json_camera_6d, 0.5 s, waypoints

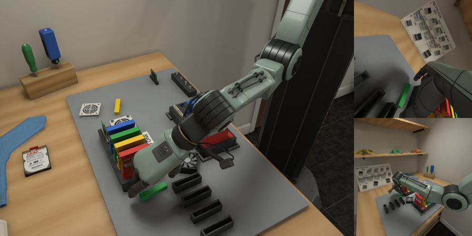R -61 164 721, -19 52 83, -84 35 -41, 65, tips 20 -2 149, 20 114 150, 8 52 90, -13 48 79. Base. Camera 649, 0 -76 -65
{"arm": {"position": [-0.061, 0.164, 0.721], "rotation": [0.502, 0.778, -0.378, -0.845, 0.347, -0.408], "gripper": 0.065, "thumb": [0.020, -0.002, 0.149], "index": [0.020, 0.114, 0.150], "middle": [0.008, 0.052, 0.090], "ring": [-0.013, 0.048, 0.079]}, "base": [0.000, 0.000, 0.000]}

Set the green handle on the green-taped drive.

{"arm": {"position": [-0.062, 0.180, 0.735], "rotation": [0.502, 0.778, -0.378, -0.845, 0.346, -0.408], "gripper": 0.050, "thumb": [0.020, 0.009, 0.149], "index": [0.020, 0.102, 0.150], "middle": [0.008, 0.052, 0.090], "ring": [-0.013, 0.048, 0.079]}, "base": [0.000, 0.000, 0.000]}
